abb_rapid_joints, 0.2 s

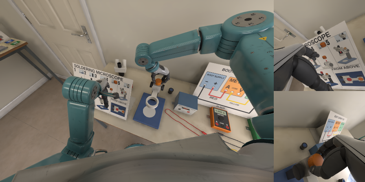R joints 102 23 -113 98 83 -105 164, 456 -196 230, 0 0 -100, 0 -100 0, 28, tips 15 25 124, 22 68 125, 4 66 124. L joints 20 -2 -29 134 -14 -115 21, 398 99 243, 0 0 -100, -100 0 0, 96, tips 15 12 123, 21 -106 124, 4 -106 125. Torso joints 361. Base. Camera 121 -12 646, 56 -9 -82, -16 -99 0
T_ROB_R: MoveAbsJ [101.5,22.6,-113.0,97.6,83.4,-104.8,163.8], vmax, fine, tool0;
T_ROB_R: g_MoveTo 27.5;
T_ROB_R: Set_thumb [15.5,24.9,123.7];
T_ROB_R: Set_index [21.8,68.4,124.8];
T_ROB_R: Set_middle [3.9,66.3,124.4];
T_ROB_L: MoveAbsJ [20.1,-2.4,-29.2,134.0,-13.8,-115.0,20.8], vmax, fine, tool0;
T_ROB_L: g_MoveTo 96.0;
T_ROB_L: Set_thumb [15.2,12.0,123.1];
T_ROB_L: Set_index [21.2,-105.7,124.2];
T_ROB_L: Set_middle [4.1,-106.2,125.3];
Set_torso [361.4];
Set_base [0.0,0.0,0.0];

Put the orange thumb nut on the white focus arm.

T_ROB_R: MoveAbsJ [101.5,23.0,-113.0,98.3,82.8,-104.2,163.2], vmax, fine, tool0;
T_ROB_R: g_MoveTo 14.6;
T_ROB_R: Set_thumb [15.5,23.9,123.7];
T_ROB_R: Set_index [21.8,69.4,124.8];
T_ROB_R: Set_middle [3.8,67.3,124.4];
Set_base [-0.2,-0.1,0.0];
